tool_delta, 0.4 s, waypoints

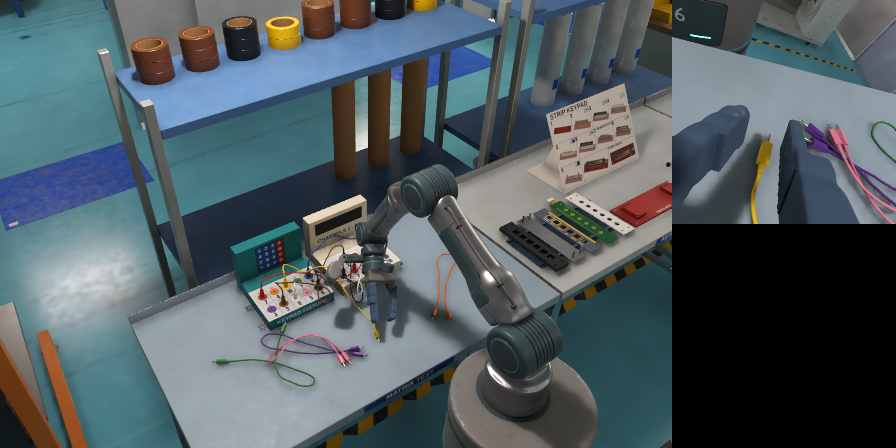R 73 1283 1168, 3 54 -84, -96 -22 -17, 32. Base. Camera 1347, -2 63 78, 100 3 0

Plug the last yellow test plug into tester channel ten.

R490499499500499500500 B500500500
